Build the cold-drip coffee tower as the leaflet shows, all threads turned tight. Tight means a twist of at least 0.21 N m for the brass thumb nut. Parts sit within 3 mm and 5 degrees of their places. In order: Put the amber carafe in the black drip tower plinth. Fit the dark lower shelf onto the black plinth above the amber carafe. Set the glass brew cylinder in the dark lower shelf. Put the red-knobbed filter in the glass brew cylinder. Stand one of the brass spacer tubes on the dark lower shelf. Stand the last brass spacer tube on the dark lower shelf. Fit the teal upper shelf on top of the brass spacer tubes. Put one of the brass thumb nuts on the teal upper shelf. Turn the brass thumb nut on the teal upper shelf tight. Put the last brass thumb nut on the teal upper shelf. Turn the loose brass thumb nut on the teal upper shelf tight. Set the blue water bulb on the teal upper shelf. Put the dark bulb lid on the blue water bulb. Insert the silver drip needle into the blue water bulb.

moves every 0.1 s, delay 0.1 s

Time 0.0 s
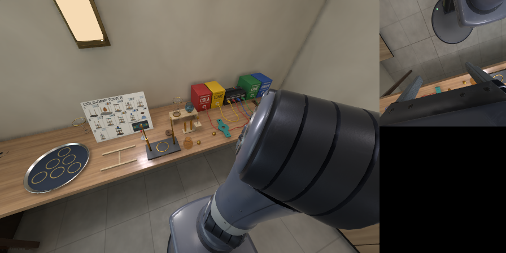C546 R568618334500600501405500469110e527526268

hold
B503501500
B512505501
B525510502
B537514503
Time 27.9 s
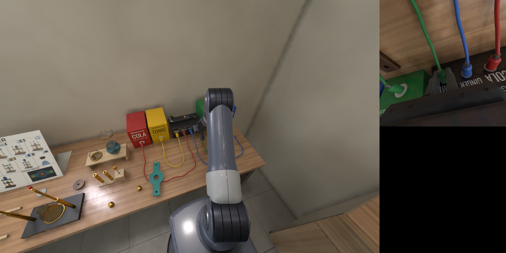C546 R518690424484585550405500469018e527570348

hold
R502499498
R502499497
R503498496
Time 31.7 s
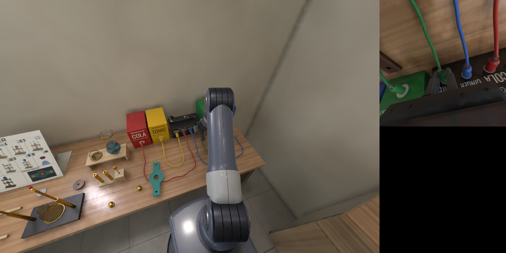C546 R519690423484585550405500469018e528569347

R499499506
R499499506
R498499507
R498499508
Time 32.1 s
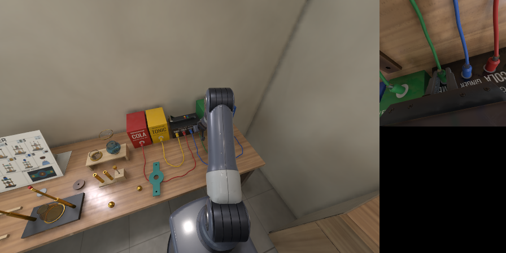C546 R519690423484586549405500469018e527569348

R498499508
R498499509
R498499510
hold
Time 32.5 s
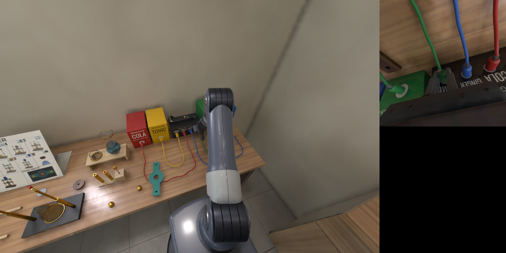C546 R518690424484586549405500469018e527570348

R498499508
hold
hold
R499499504
R500499502
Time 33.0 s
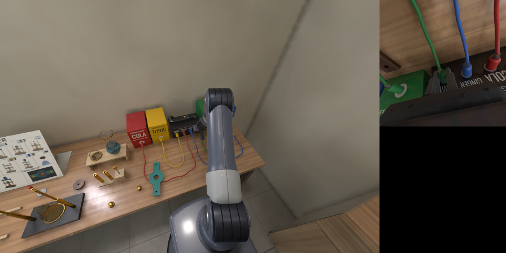C546 R518690425484586549405500469018e527570348

R501499500
R501499499
hold
hold
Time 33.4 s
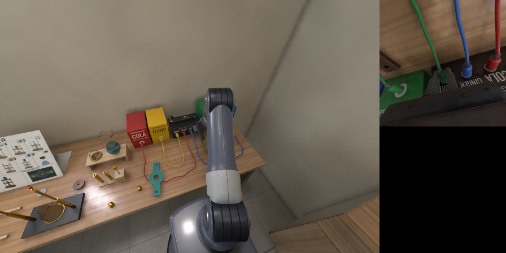C546 R519690424484585550405500469018e527570347

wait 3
R502499498
hold
hold
R502499499500500500525
